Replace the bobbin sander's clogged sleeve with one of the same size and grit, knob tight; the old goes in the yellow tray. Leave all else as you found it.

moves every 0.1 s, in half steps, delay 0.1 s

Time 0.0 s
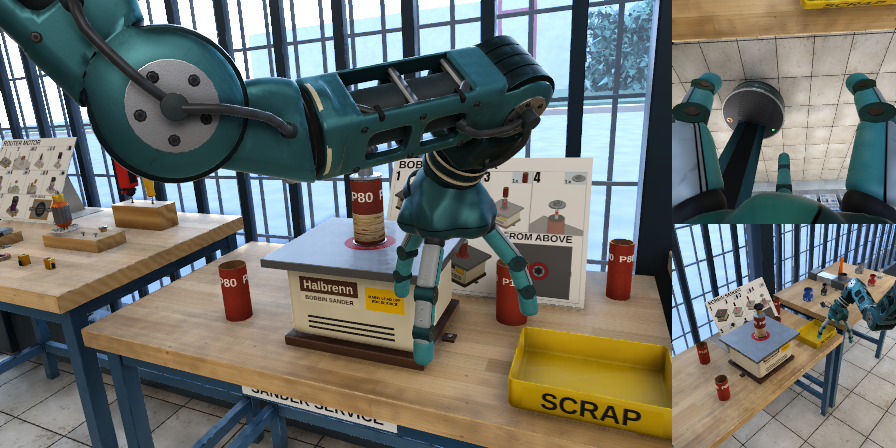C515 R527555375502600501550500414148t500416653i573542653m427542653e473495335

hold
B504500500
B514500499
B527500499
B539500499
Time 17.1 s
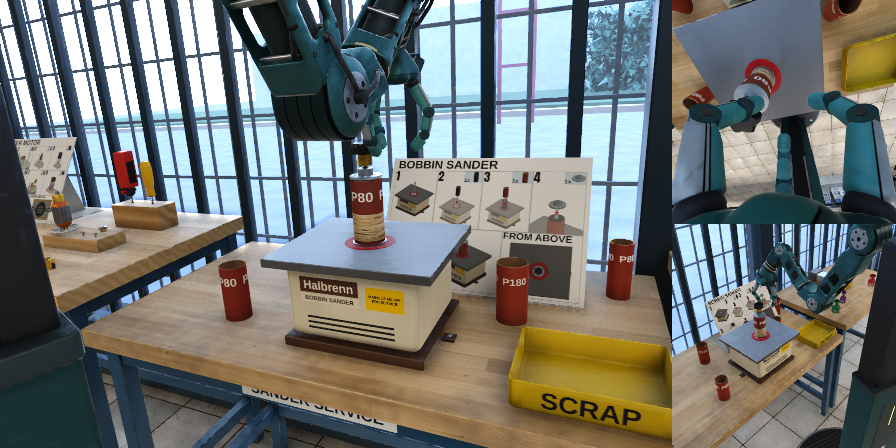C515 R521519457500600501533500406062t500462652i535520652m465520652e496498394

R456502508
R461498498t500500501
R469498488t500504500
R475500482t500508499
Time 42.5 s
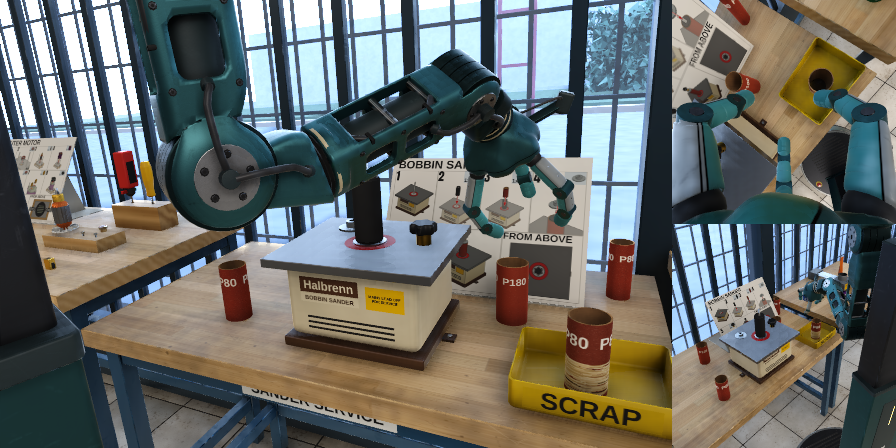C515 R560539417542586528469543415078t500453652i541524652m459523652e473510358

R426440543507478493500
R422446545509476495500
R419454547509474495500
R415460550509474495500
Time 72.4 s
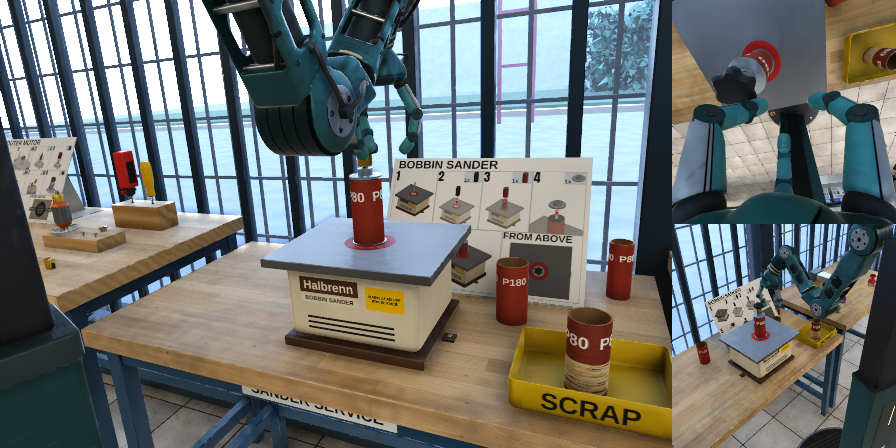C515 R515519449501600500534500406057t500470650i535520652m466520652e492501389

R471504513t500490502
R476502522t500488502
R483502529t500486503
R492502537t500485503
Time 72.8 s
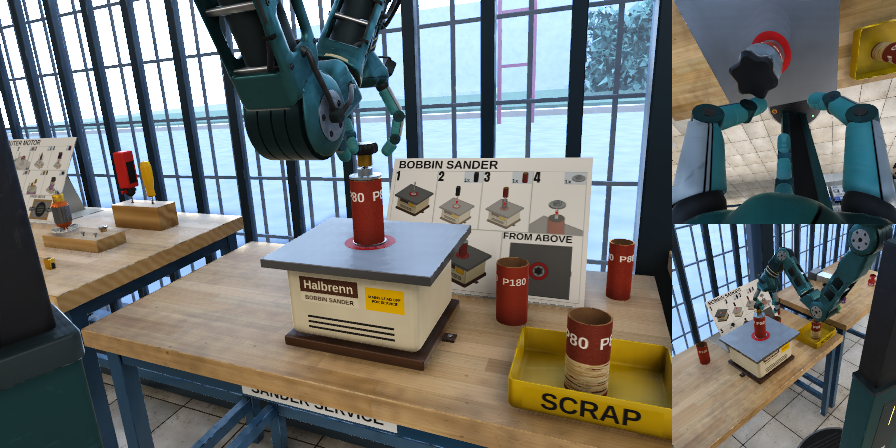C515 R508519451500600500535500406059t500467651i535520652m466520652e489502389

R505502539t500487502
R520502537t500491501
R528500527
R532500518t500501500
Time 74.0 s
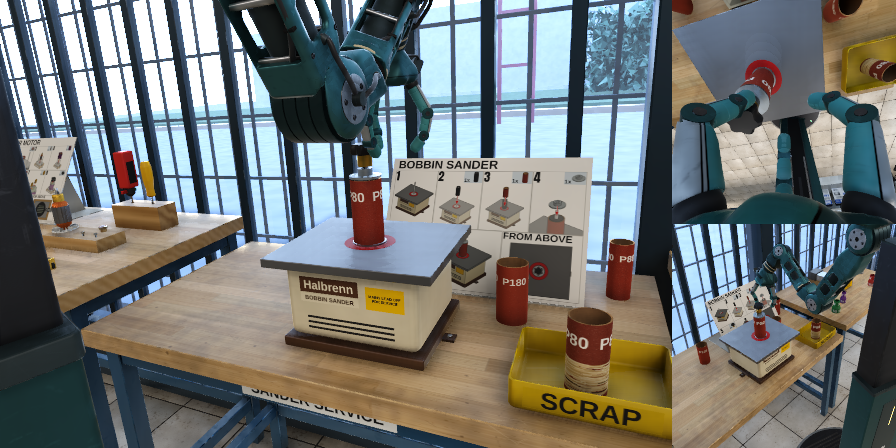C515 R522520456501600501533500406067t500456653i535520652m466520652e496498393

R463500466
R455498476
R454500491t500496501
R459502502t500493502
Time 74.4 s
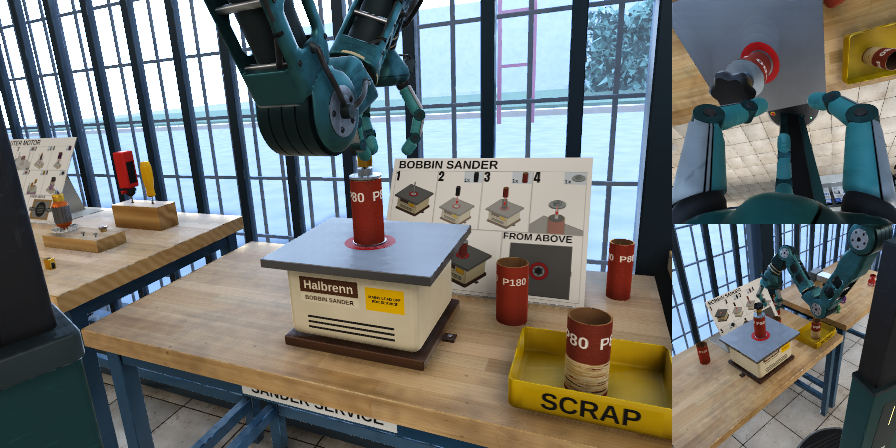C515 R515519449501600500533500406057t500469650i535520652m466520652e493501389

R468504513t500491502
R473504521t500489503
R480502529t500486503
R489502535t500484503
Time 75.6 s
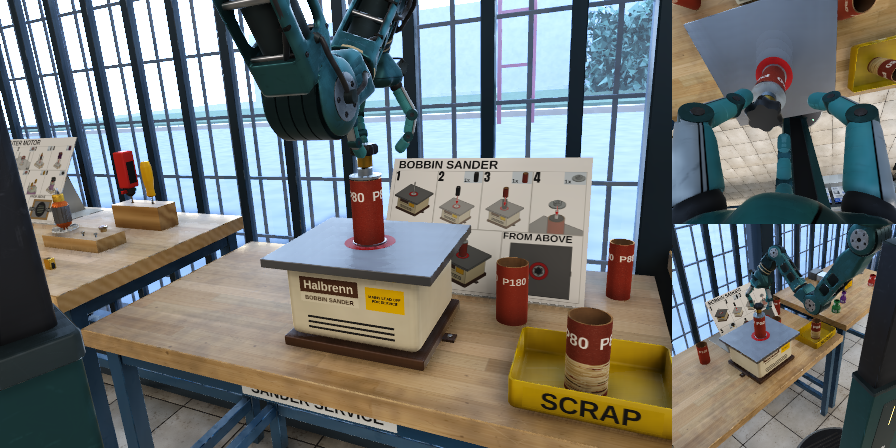C515 R516520460500600500534500406070t500451653i535520652m466520652e494498396

R522502475t500510499
R511502465t500511499
R497502460t500512499
R480500460t500512498
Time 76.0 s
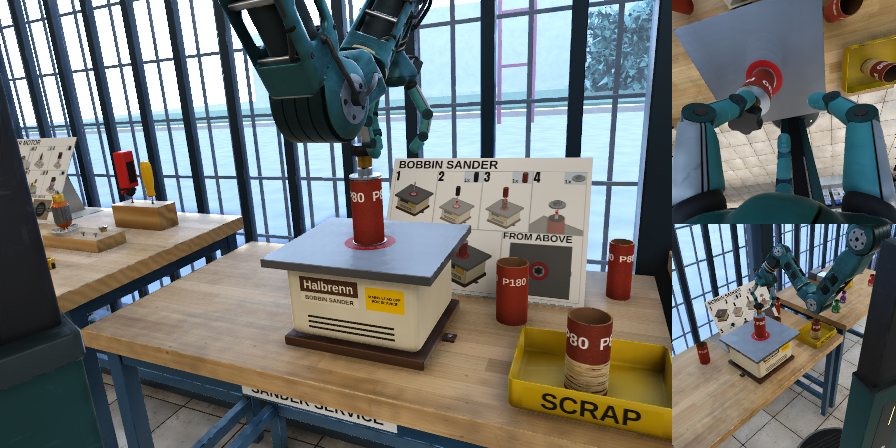C515 R522520456501600501533500406067t500455653i535520652m466520652e496498393

R466500464t500508498
R455500473
R453500489t500497501
R456502501t500494502
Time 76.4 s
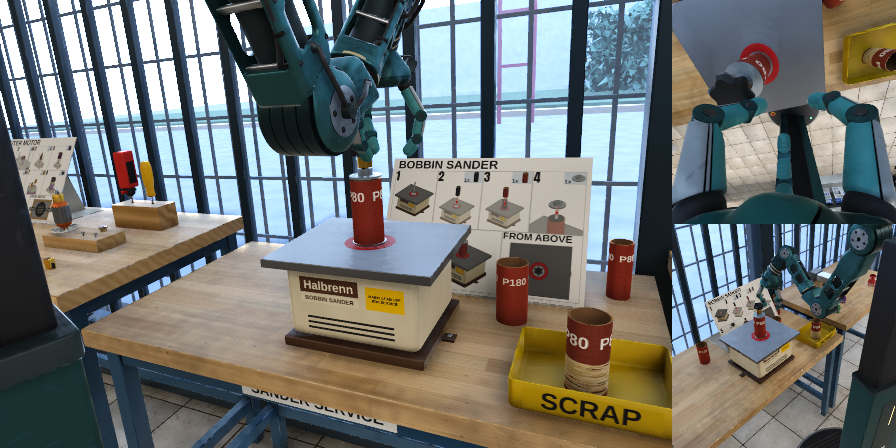C515 R516520449501600500533500406057t500469650i535520652m466520652e493501389

R464504510t500491502
R471504518t500488502
R479502527t500486503
R488502533t500485503
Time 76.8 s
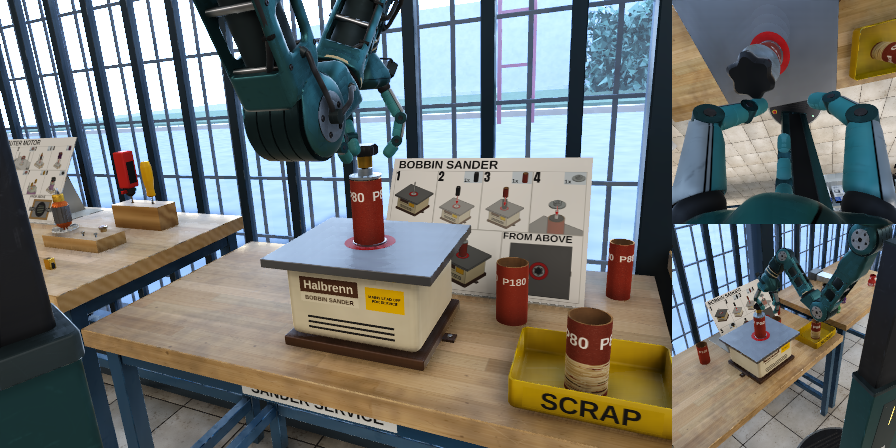C515 R509520451500600500534500406058t500469650i535520652m466520652e489502388

R501502539t500485503
R514502538t500488502
R523504530
R526502519t500499500
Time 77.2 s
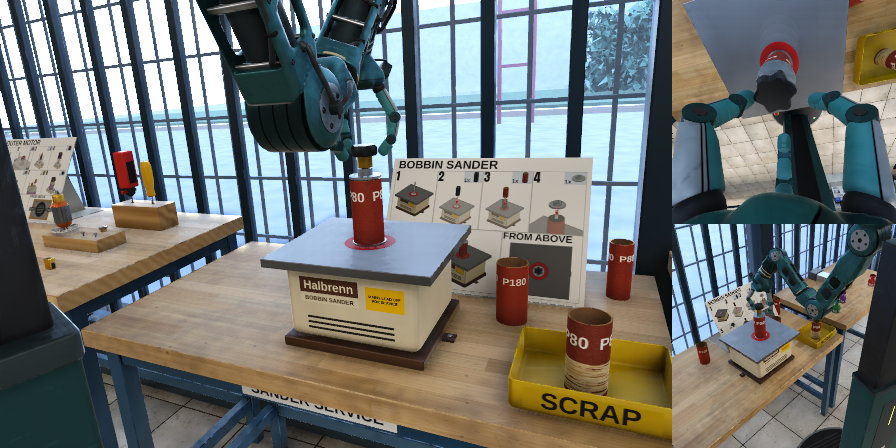C515 R509520458500600500535500406069t500452654i535520652m466520652e490500392

R518498510t500502499
Rt500504499
R500498500t500506499
Rt500507499
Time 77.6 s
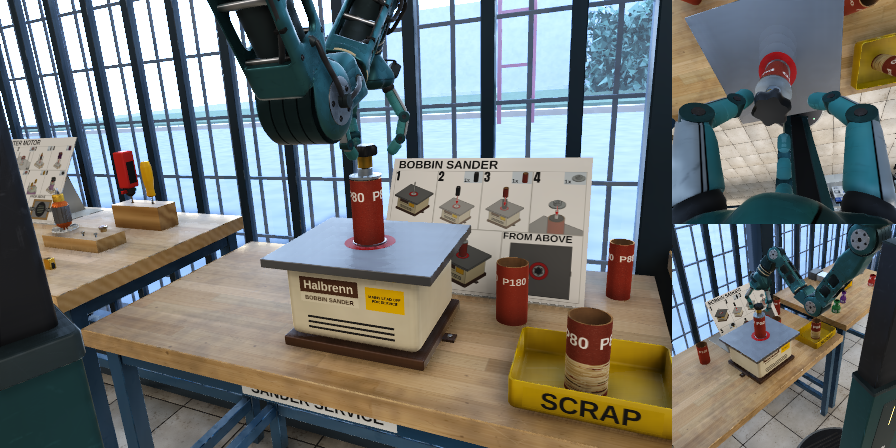C515 R512520460500600500534500406069t500452653i535520652m466520652e492498395

Rt500508499
Rt500509499
R502498496t500509499
R515498498t500510499
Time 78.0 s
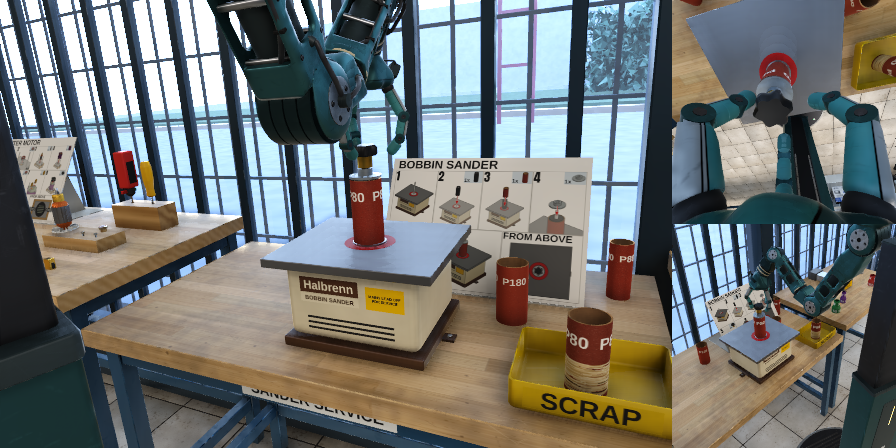C515 R512520461500600500534500406067t500454653i535520652m466520652e492498395

R530498496t500510499
R536500490t500511498
R535500481t500512498
R524500471t500513498
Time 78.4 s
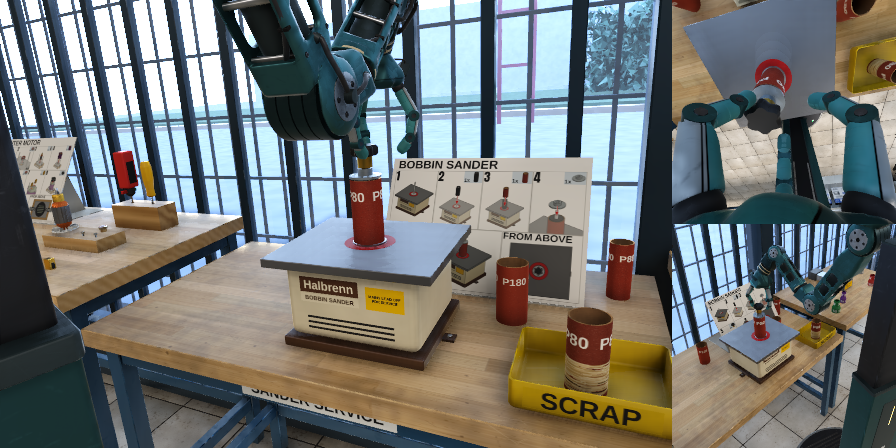C515 R517520461500600500534500406067t500455653i535520652m466520652e494497395

R513500464t500514497
R497498460
R483498461
R471498468t500502500
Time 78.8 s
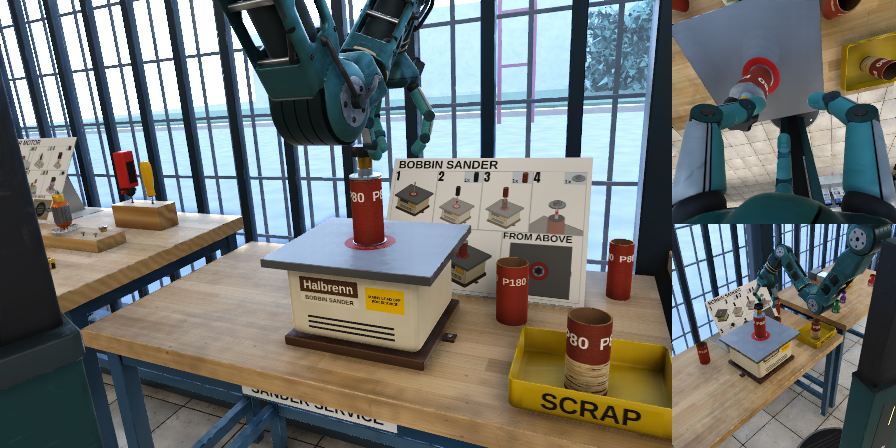C515 R521520454501600500533500406058t500468650i535520652m466520652e495499392

R465500477t500497501
R464502487t500494502
R465504496t500492502
R465504505t500489503
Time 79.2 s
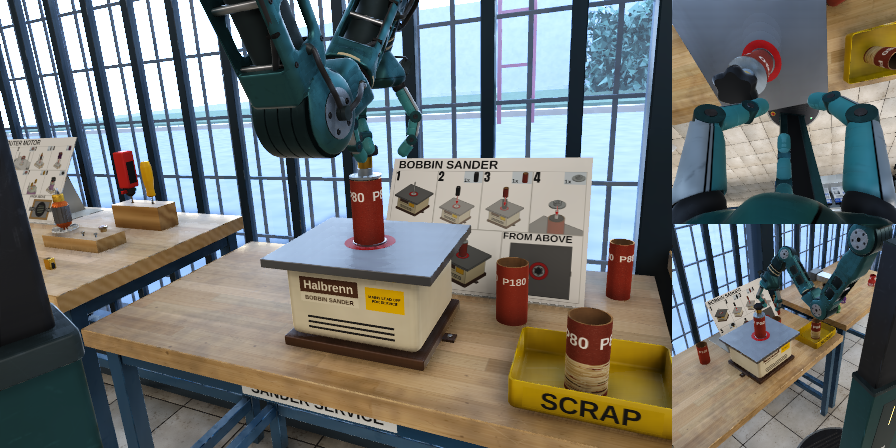C515 R514520449501600500534500406056t500471650i535520652m466520652e492501388

R466504514t500487503
R472502524t500485503
R482502532t500484503
R498502539t500486502
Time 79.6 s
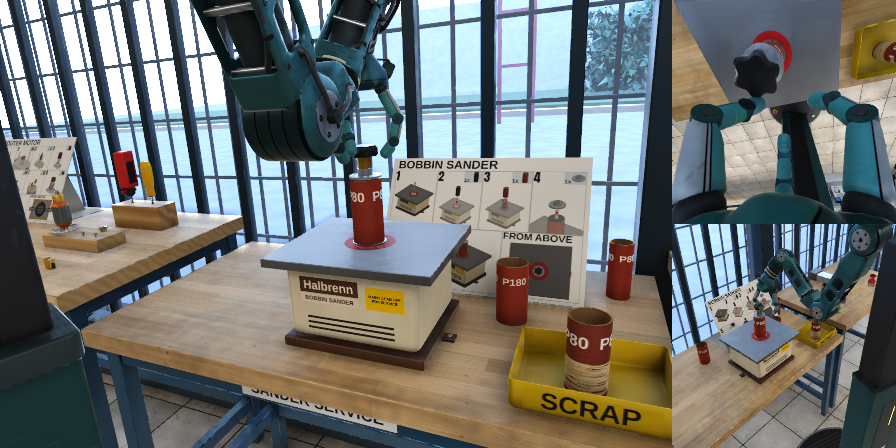C515 R508520452500600500534500406061t500464652i535520652m466520652e489502389

R510502539
R522502531
R528500523t500500501
R532500513t500502500
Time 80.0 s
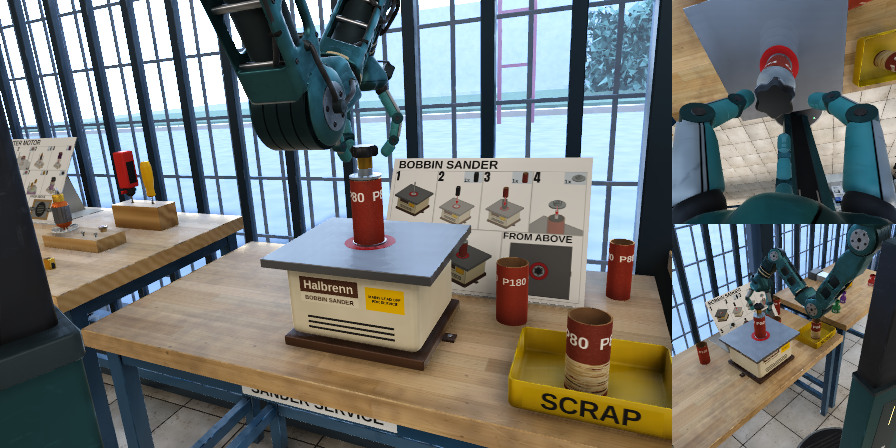C515 R510521459500600500534499406069t500452653i535520652m466520652e490500393

R532500506t500505500
R533500496t500507499
R533500489t500508499
R527500479t500510498
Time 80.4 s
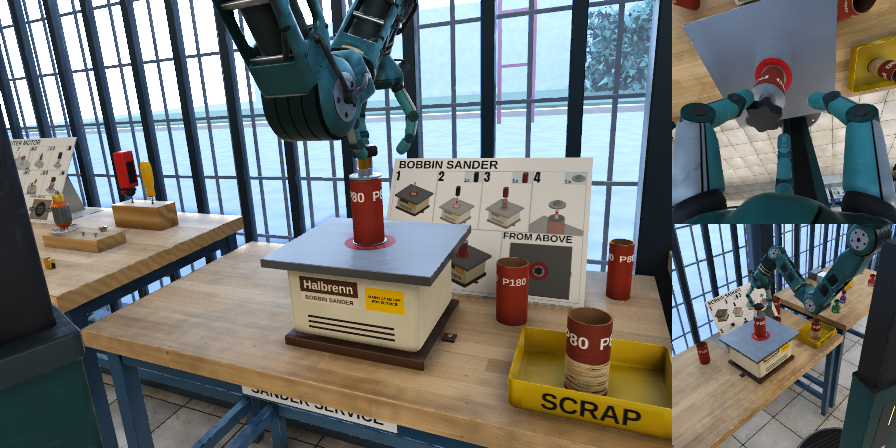C515 R517521460500600500534500406069t500452654i535520652m466520652e494498395

R519500470t500511498
R504500465t500511498
R490500461t500511498
R475498464t500509498
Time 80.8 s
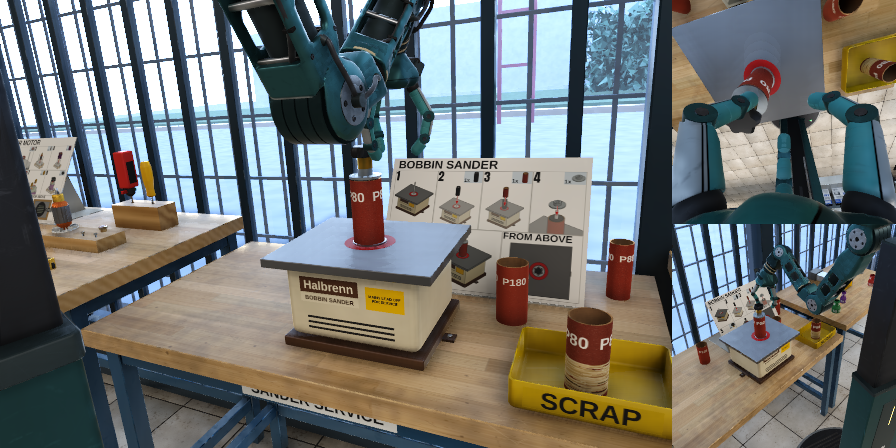C515 R522521456501600500533500406064t500459652i535520652m466520652e495498393

R462498469
R454498479t500499501
R454500491t500495502
R460502504t500492503
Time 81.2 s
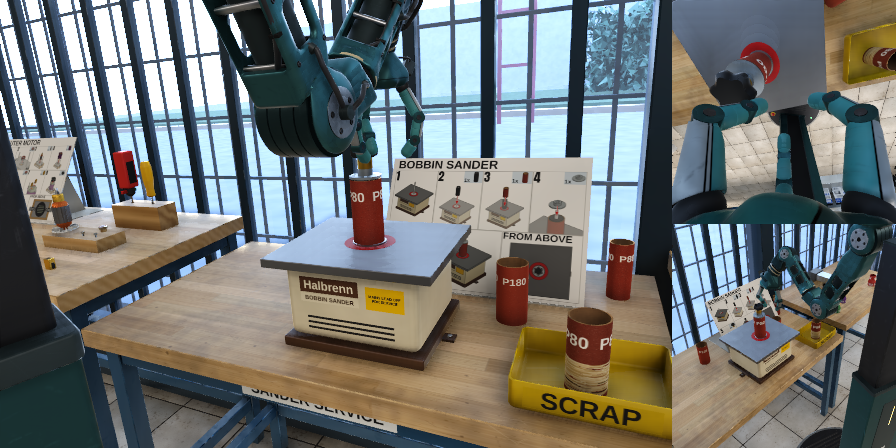C515 R515520449501600500533500406057t500470650i535520652m466520652e492501388

R467504511t500489503
R473502521t500487503
R475502527t500485503
R472500527t500483503
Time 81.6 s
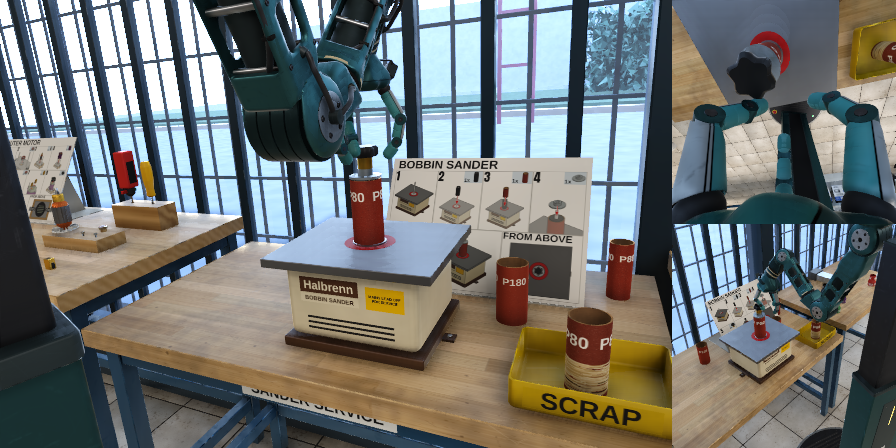C515 R509521451500600500534500406057t500470650i535520652m466520652e489502388

R476502526t500482503
R504502545t500495500
R531498563t500504499
R531496551t500506499
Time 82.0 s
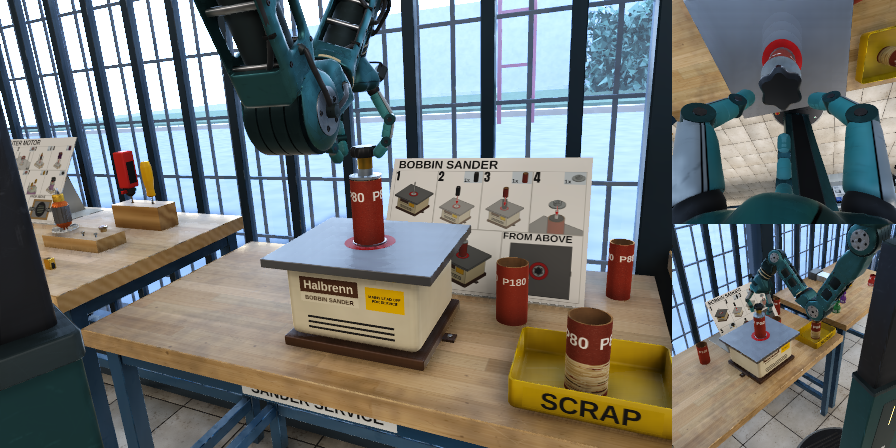C515 R507521459500600500534499406068t500454653i535520652m465520652e488501392

R517498525
Rt500503500
hold
Rt500501500
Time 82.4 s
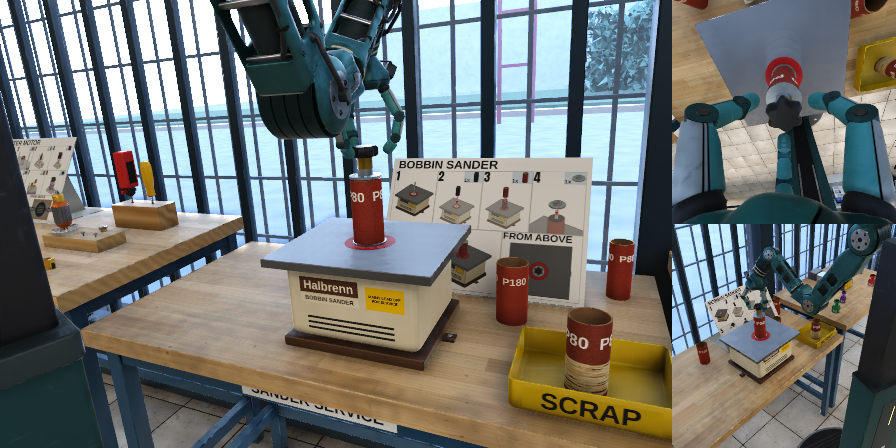C515 R511520464500600500534500406064t500459653i535520652m465520652e492497398

R500500500
R501500502500494500500t500503500i498499500m502499500
R500500500500464500500t500504499i495497499m504498499
R500500500500432500500t500513496i484491495m516491495
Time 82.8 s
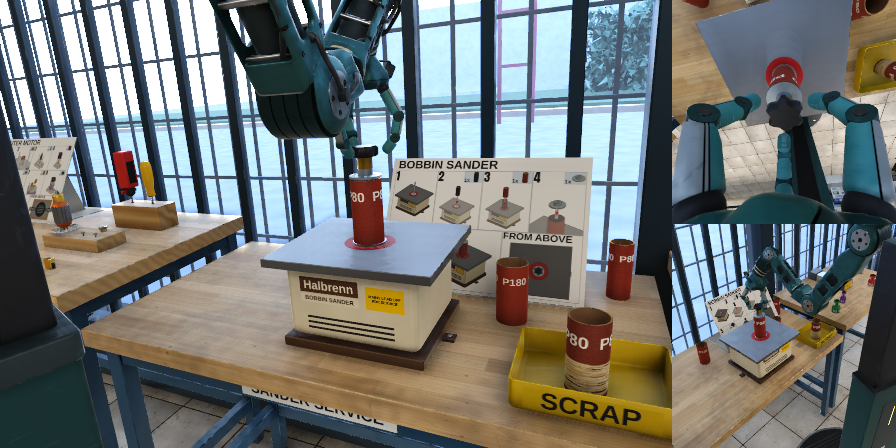C515 R511520464500600500539500408062t500461653i534520652m466519652e492497398

R500500500500416500500t500502500i498499500m502499500
R500500500499420503500t500497501m497502501
R498500501499448503500t500494502i505503502m493504503
R501500502m497502501
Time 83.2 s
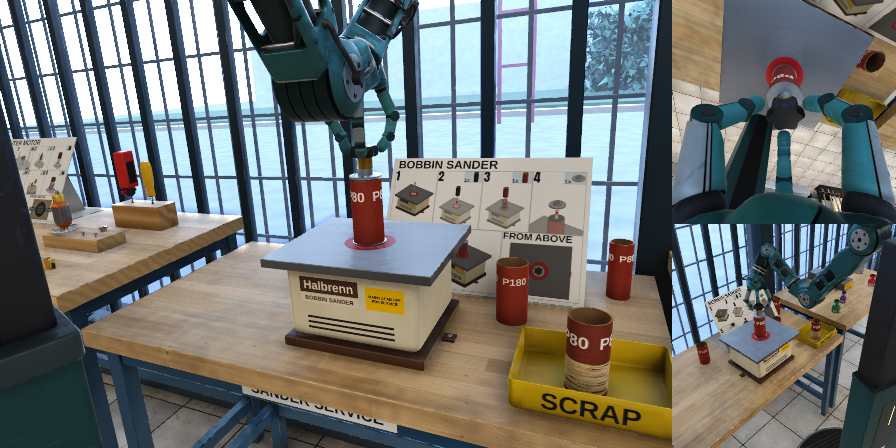C515 R511520464500600500582500443054t500464652i530518652m470517652e496493402

R500498500500498500500i501501500
Rt500502500i497498500m502499500
Rt500508500i492496500m507496500
Rt500512500i490494500m510494500
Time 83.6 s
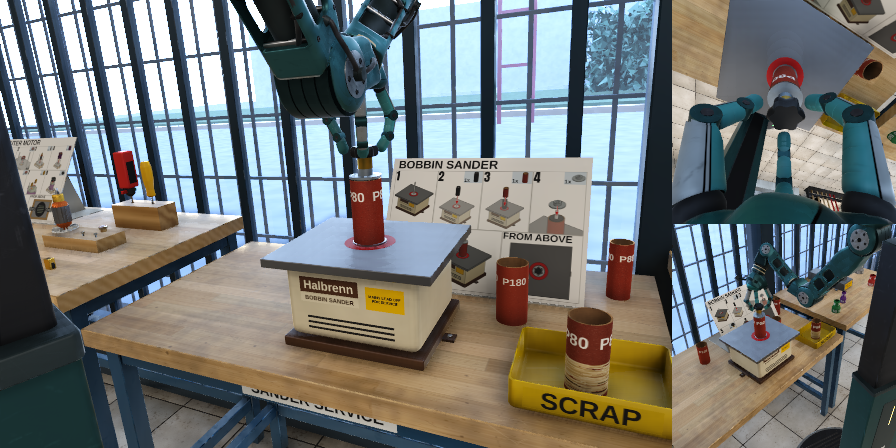C515 R510520464500600500584500446055t500464652i531518652m469518652e497492403

Rt500509500i493496500m507496500
R500502500t500503498i491495496m507496497
Rt500513493i478487488m521488489
Rt500524487i466481478m532481479
